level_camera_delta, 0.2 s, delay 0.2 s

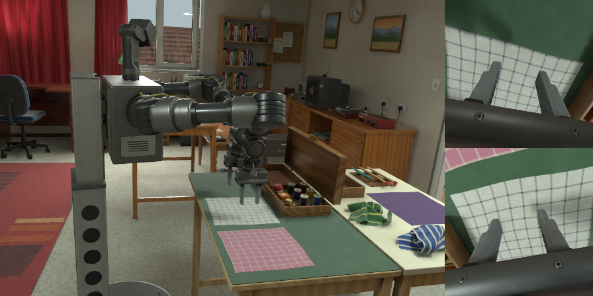R 129 563 1314, 0 100 1, -98 0 -21, 48. L 88 564 1505, 0 100 0, 98 0 22, 48. Base. Camera 642, 1 27 96, 100 -5 0

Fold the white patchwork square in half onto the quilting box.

R499512486500500500500 L499511487500500500500 B500500500
